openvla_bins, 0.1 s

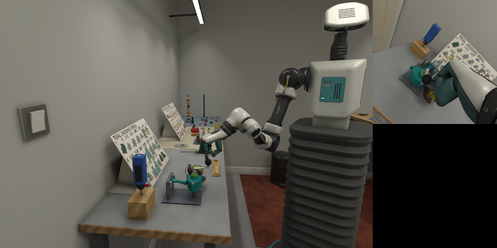R 88 150 909, -19 96 19, -98 -16 -15, 0, tips 21 44 81, 18 48 125, 6 43 75, -10 40 66, -22 39 60. Base. Camera 1300, -2 -98 -21

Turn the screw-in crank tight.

128 128 127 128 128 128 0 128 128 128 128 128 128 128 128 128 128 128 128 128 128 128 128 128 128
